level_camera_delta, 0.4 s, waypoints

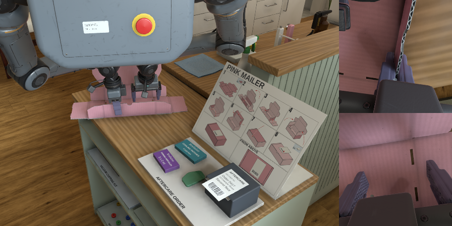R -96 759 1241, -6 92 38, 99 0 17, 94. L -206 770 1147, 8 100 3, 13 2 -99, 7. Base. Camera 801, 0 56 83, 100 -1 0

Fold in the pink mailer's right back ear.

R588502526513505502460 L497507499500500500493 B500500500
